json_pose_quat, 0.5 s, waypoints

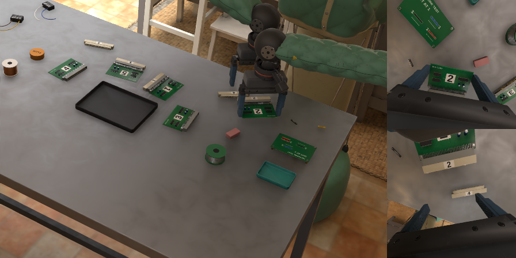R 596 9 53, 0 0 -100, 70 -72 0, 110. L 708 95 53, 5 5 -100, 67 -74 0, 99. Camera 2033 611 1153, -67 -36 -65, -54 83 10
{"right": {"position": [0.596, 0.009, 0.053], "rotation": [0.002, 0.927, 0.376, -0.002], "gripper": 0.110}, "left": {"position": [0.708, 0.095, 0.053], "rotation": [0.012, -0.933, -0.359, -0.033], "gripper": 0.099}}

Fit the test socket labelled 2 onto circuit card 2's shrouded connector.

{"right": {"position": [0.596, 0.008, 0.052]}, "left": {"position": [0.871, -0.009, 0.069], "rotation": [0.007, -0.989, -0.146, -0.036], "gripper": 0.080}}
